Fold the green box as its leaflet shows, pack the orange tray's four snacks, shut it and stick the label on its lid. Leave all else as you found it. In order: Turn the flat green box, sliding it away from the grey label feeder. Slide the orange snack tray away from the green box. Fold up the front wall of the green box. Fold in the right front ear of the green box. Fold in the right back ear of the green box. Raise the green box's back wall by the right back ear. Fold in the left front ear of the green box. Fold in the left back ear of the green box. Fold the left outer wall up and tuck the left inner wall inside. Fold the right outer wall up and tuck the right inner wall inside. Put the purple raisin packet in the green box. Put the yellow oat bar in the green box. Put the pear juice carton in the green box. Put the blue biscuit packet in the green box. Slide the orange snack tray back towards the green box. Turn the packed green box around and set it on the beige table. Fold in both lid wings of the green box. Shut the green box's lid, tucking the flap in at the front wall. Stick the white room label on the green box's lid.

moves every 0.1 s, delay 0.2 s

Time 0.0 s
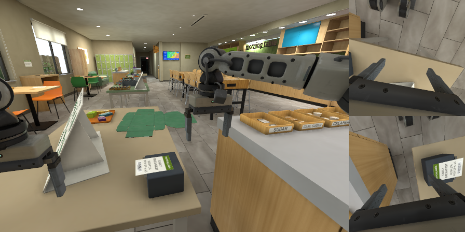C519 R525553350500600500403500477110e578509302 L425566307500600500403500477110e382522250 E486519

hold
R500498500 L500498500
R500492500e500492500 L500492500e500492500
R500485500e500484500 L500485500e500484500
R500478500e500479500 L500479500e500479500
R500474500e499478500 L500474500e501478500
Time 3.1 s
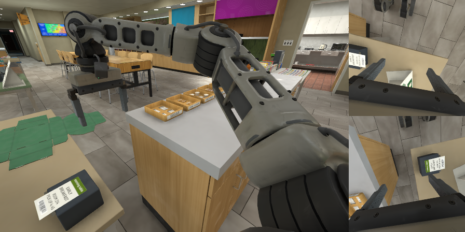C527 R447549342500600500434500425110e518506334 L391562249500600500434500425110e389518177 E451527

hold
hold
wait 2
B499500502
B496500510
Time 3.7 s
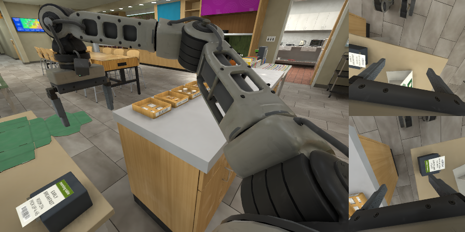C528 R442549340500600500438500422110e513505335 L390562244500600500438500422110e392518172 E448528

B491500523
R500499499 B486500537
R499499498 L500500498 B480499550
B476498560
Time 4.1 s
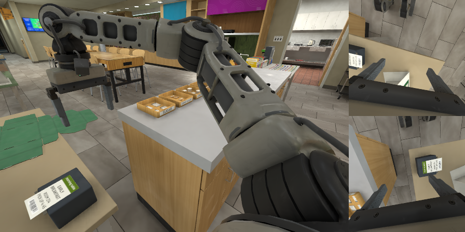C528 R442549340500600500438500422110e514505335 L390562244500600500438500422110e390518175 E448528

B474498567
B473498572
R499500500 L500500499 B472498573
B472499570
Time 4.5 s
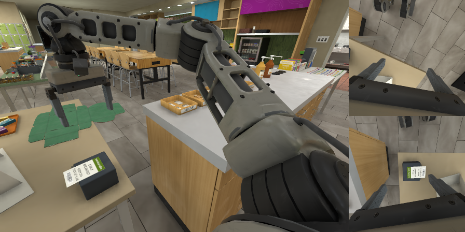C528 R442549339500600500438500422110e515505336 L390562244500600500438500422110e389518176 E448528

L500499500 B475499565
B478499557
B482499546
R501500501 L501500501 B487499533
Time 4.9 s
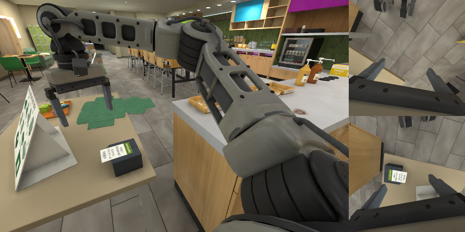C528 R441549339500600500438500422110e514505336 L390562243500600500438500422110e390518176 E448528

R501500501 B493499519
R501501502 L500500502 B499500508
B504500507
L499501501 B508500515
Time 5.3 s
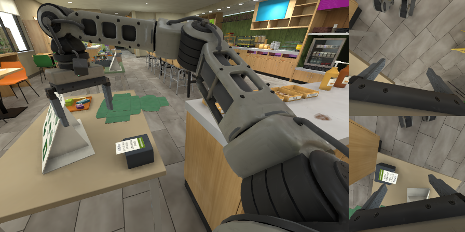C528 R442549340500600500438500422110e513505335 L390562244500600500438500422110e391518173 E448528

R500500500 B511501526
R499500499 B515501536
L499500499 B520501544
B524501552
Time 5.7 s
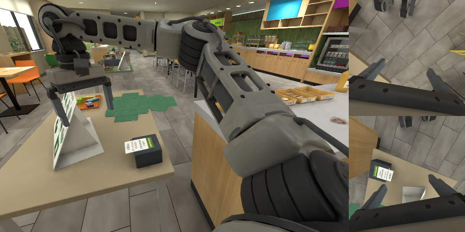C528 R442549340500600500438500422110e515505334 L390562244500600500438500422110e391518174 E448528

B526501559
R499500500 L500500499 B529502565
B531502571
B533502575
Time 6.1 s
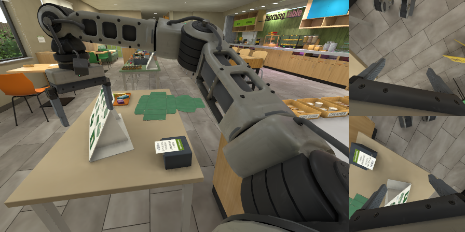C528 R442549339500600500438500422110e517505334 L390562244500600500438500422110e392518174 E448528

B535502578
B536503579
R499500499 B536503580
B535503580
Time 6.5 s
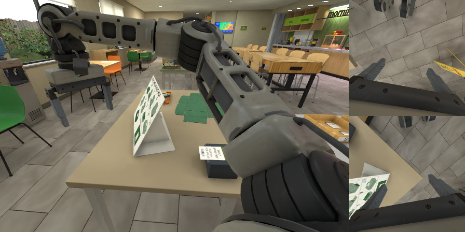C528 R442549340500600500438500422110e518505333 L390561243500600500438500422110e392518174 E448528

L500500499 B534503578
B533502575
B532502571
B530502566
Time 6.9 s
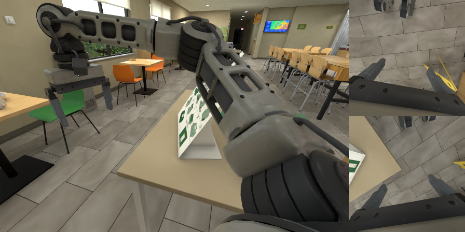C528 R441549339500600500438500422110e517505333 L390562243500600500438500422110e392518174 E448528

B527501560
B524501553
R501500501 L501499501 B520501545
R501500501 B516501537
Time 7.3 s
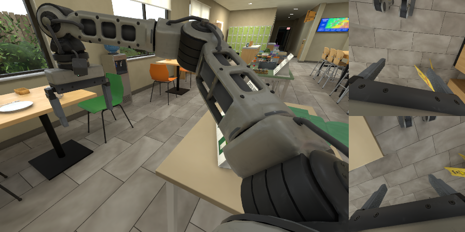C528 R442549339500600500438500422110e516505334 L390562243500600500438500422110e392518174 E448528

B512500528
L501500500 B508500518
B504500508
R502499500 L501500501 B503500501
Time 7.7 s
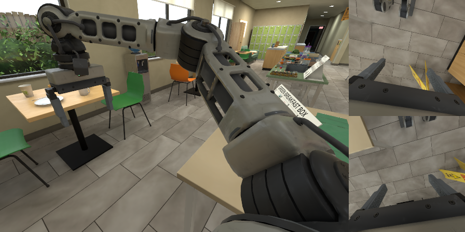C528 R442549340500600500438500422110e514505335 L390562244500600500438500422110e392518173 E448528

B505500496
B510500493
R499501501 B516500490
B522500487
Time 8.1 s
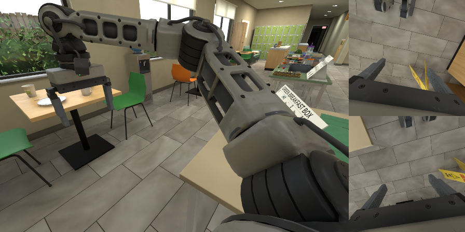C528 R442549340500600500438500422110e513505335 L390562244500600500438500422110e392518172 E448528

B527499483
B531499480
B536499477
B540499474
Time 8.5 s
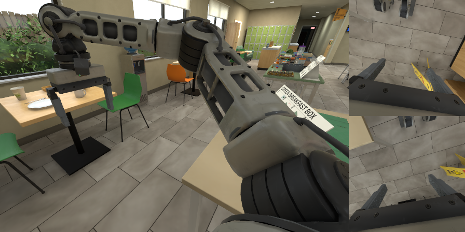C528 R442549340500600500438500422110e514505334 L390562244500600500438500422110e393518171 E448528

B544499472
B548499469
B552499466
L499500501 B556498464
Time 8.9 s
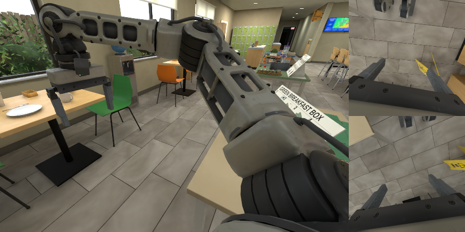C528 R442549340500600500438500422110e514505334 L390562244500600500438500422110e394518170 E448528

B559498462
R501500501 B562498460
B564497459
B567497457
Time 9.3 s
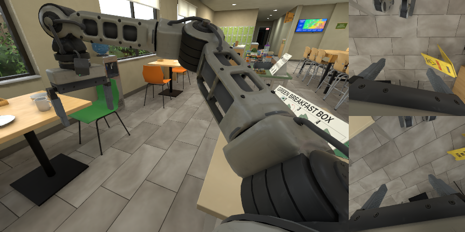C528 R442549340500600500438500422110e514505333 L390562244500600500438500422110e395518169 E448528

B569497456
B571497454
B572497454
B573497453
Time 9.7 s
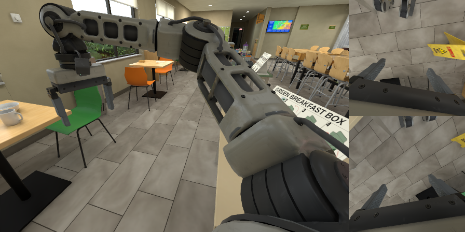C528 R442549340500600500438500422110e515505333 L390562244500600500438500422110e395518168 E448528

B573497452
B574497452
B574497453
B573497453
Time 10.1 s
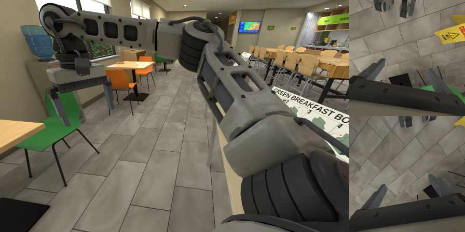C528 R442549340500600500438500422110e515505333 L390562244500600500438500422110e396518168 E448528

B572496453
L501500500 B571497454
B570497455
B568497456
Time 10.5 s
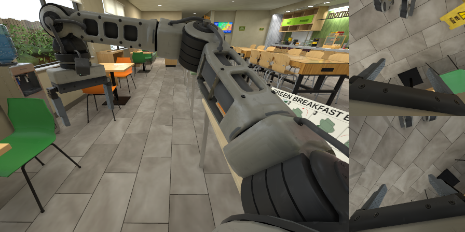C528 R442549340500600500438500422110e515505333 L390562244500600500438500422110e395518168 E448528

B566497457
B564498459
B561498461
B557498463
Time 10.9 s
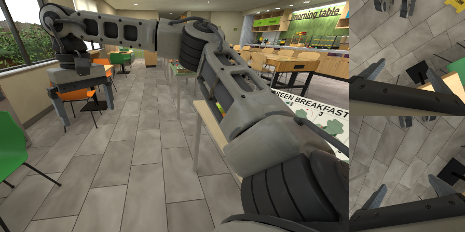C528 R442549340500600500438500422110e514505333 L390562244500600500438500422110e395518169 E448528

B554498465
B550499468
B546499470
R500500499 B542499473
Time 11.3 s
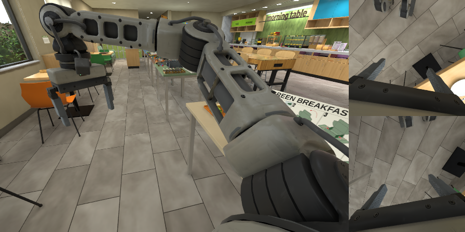C528 R442549340500600500438500422110e514505333 L390562244500600500438500422110e394518170 E448528

B538499475
B534499478
B529500482
L500500499 B524500485
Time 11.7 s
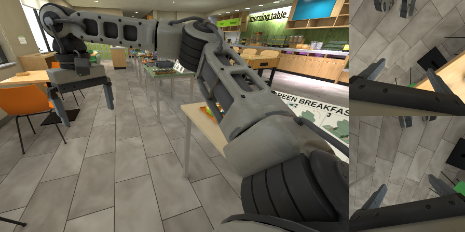C528 R442549340500600500438500422110e514505334 L390562244500600500438500422110e394518170 E448528

R499499499 B519500488
B514500491
B508500494
B503500497
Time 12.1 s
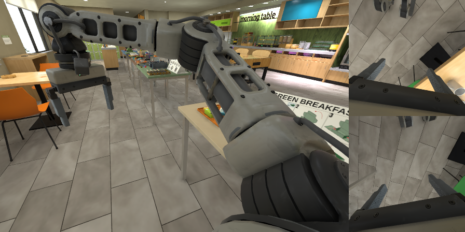C528 R442549340500600500438500422110e513505334 L390562244500600500438500422110e392518172 E448528

hold
R501500500
hold
hold
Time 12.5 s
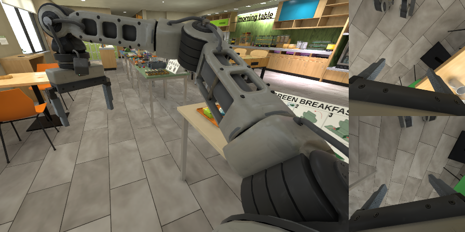C528 R442549340500600500438500422110e513505335 L390562244500600500438500422110e391518173 E448528

hold
R503500506504513501500
R507500511508527502500
R509500513509532503500
R508500513509532503500
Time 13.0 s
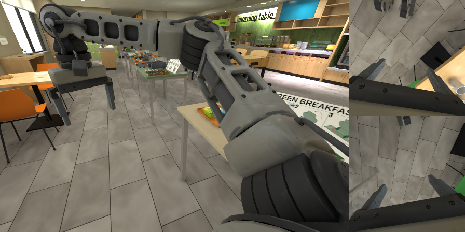C528 R443549341499600504428502431110e514505335 L390562244500600500438500422110e392518173 E448528

R509499514510532503500
R509499513510532503500e505491496
R509499513509532503500e503491496
R509500512509531503500e501493496
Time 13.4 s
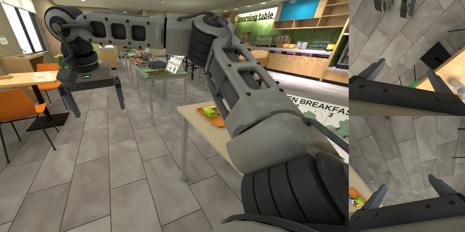C528 R447549347500598519404506473110e518503335 L390562244500600500438500422110e392518173 E448528

R510500513509531503500
R510499512509530502500
R506499507506519501500
hold
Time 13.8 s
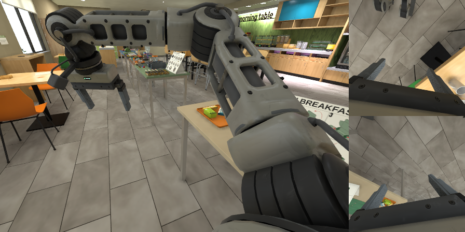C528 R451548353508595530402501521110e519499333 L390562244500600500438500422110e392518173 E448528

hold
hold
B502500499
B505500497
B508500495
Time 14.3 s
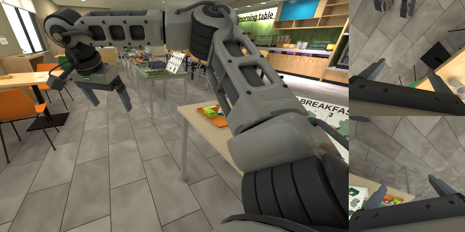C528 R452548354511594533405500532110e518499333 L390562244500600500438500422110e392518173 E448528

B512500494
B516500492
B520500490
B523500488
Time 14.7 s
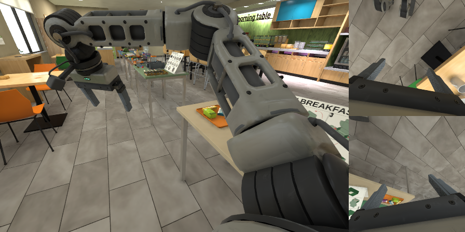C528 R452548354511594533405500531110e518499333 L390561244500600500438500422110e391518173 E448528

B527499486
B530499484
B533500483
B536500481
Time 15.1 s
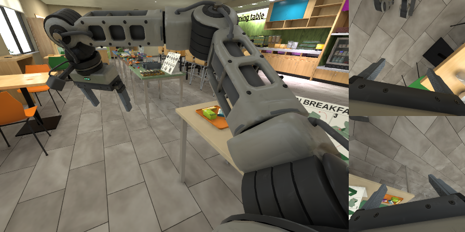C528 R452548354511594533405500531110e518499333 L390562244500600500438500422110e391518173 E448528

B540499479
R501501501 L500500501 B543499477
B545499476
B548499475
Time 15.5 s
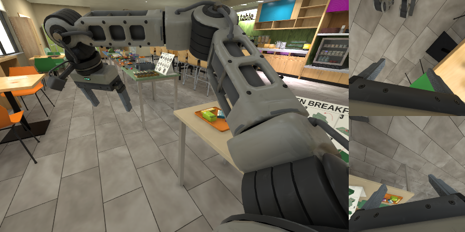C528 R452548354511594533405500531110e518499333 L390562244500600500438500422110e391518173 E448528

B551499473
B554498472
B556498471
B559498469
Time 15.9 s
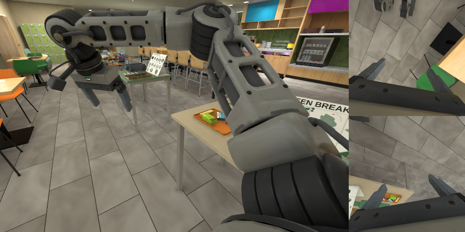C528 R452548354511594533405500531110e518499333 L390561244500600500438500422110e391518173 E448528

B561499468
B563498467
B565498466
B566498465
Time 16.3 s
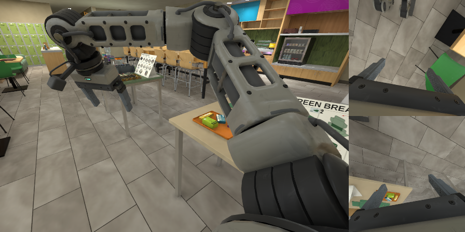C528 R452548354511594533405500531110e518499333 L390561244500600500438500422110e391518173 E448528

B568498464
B570497463
L500500501 B571497462
R500500501 B572498462
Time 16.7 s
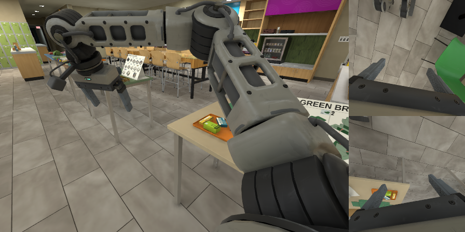C528 R452548354511594533405500531110e518499333 L390562244500600500438500422110e392518173 E448528

B573498462
B574497461
B575497461
B576497460
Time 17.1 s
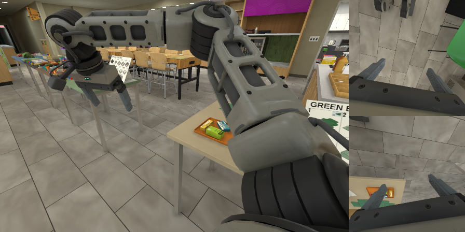C528 R452548354511594533405500531110e518499333 L390561244500600500438500422110e392518173 E448528

B576497460
B575497460
B575498461
B575498461
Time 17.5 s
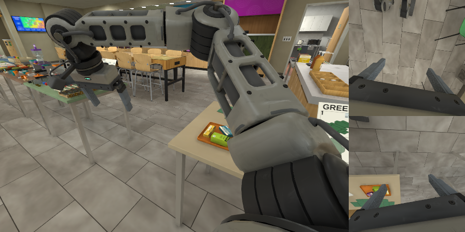C528 R452548354511594533405500531110e519499333 L390562244500600500438500422110e392518173 E448528

B575497460
B575497460
B574497461
B573498462
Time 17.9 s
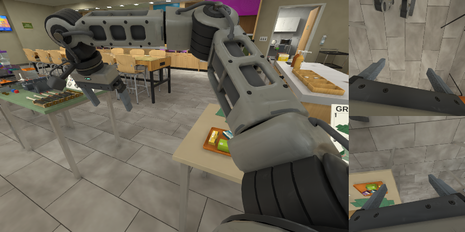C528 R452548354511594533405500531110e519499333 L390562244500600500438500422110e392518173 E448528

B572498463
B570498463
B569497464
B568497464
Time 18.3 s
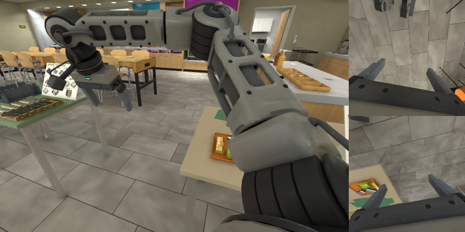C528 R452548354511594533405500531110e519499333 L390562244500600500438500422110e392518173 E448528

B566498465
B564498466
B562498468
B560499469
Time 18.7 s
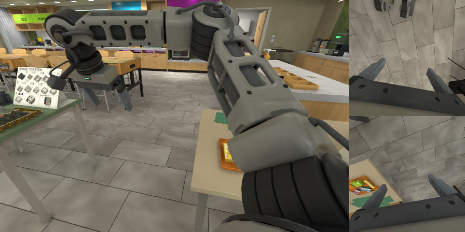C528 R452548354511594533405500531110e519499333 L390562244500600500438500422110e392518173 E448528

B557499470
B555498471
B553498472
B550499473
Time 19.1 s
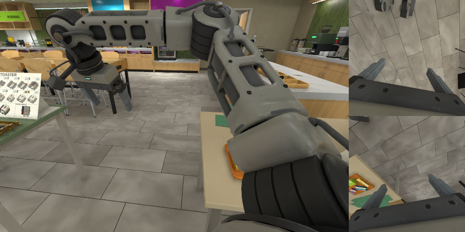C528 R452548354511594533405500531110e519499333 L390562244500600500438500422110e392518173 E448528

B547499475
B544499477
B541499479
B538500480
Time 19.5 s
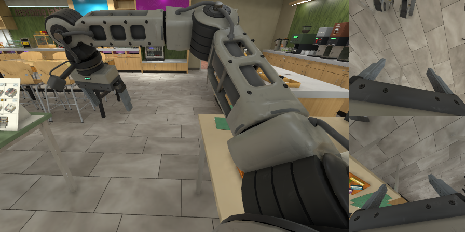C528 R452548354511594533405500531110e519499333 L390562244500600500438500422110e392518173 E448528

B535500481
R499500499 L500500499 B532499483
B528499485
B525500487
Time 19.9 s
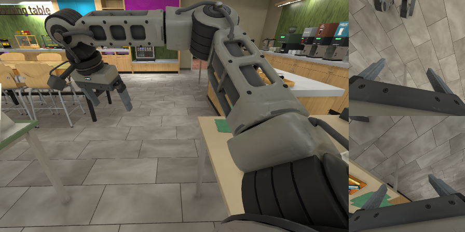C528 R452548354511594533405500531110e519499333 L390562244500600500438500422110e392518173 E448528

B521500489
B518500491
B514500493
B511500494
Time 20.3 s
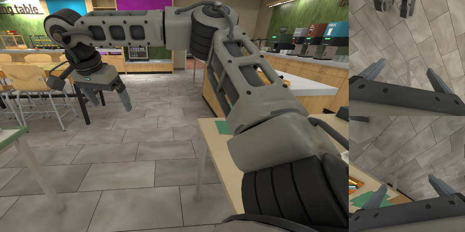C528 R452548354511594533405500531110e518499333 L390562244500600500438500422110e392518173 E448528

B507500496
B504500498
B503500497
B507500492
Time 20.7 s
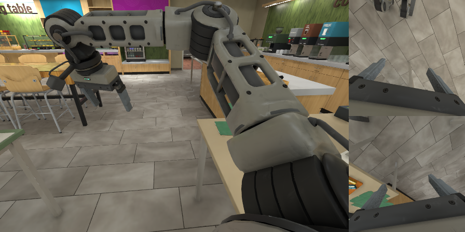C528 R452549354511594533405500531110e518499333 L390562244500600500438500422110e392518173 E448528

B515500484
B523499476
R500501502 B530499468
B536499461
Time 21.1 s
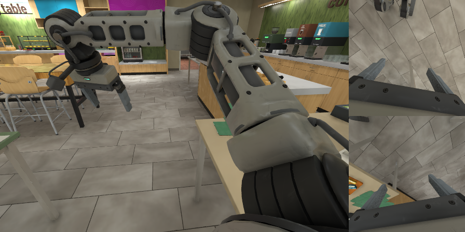C528 R452548354511594533405500531110e518499333 L390561244500600500438500422110e391518173 E448528

L500500501 B542499454
B548498447
R500501501 B554497441
R501501501 B559496436
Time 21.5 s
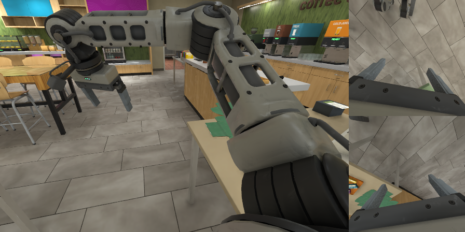C528 R452548354511594533405500531110e518499333 L390561244500600500438500422110e391518173 E448528

R501501501500501500500 B562496432
L500500501 B565496429
B568495426
R500500500 B570495424
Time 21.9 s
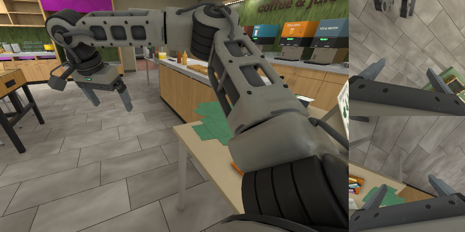C528 R453548354511594533405500532110e519499333 L390562244500600500438500422110e392518173 E448528

B571495423
B571495422
B570495422
L501500501 B569495424
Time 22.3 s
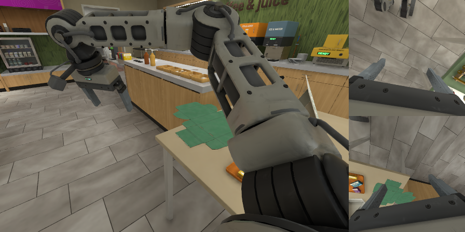C528 R453548354511594533405500532110e519499333 L390562244500600500438500422110e392518173 E448528

B567495427
B564495429
B561496433
B557497438
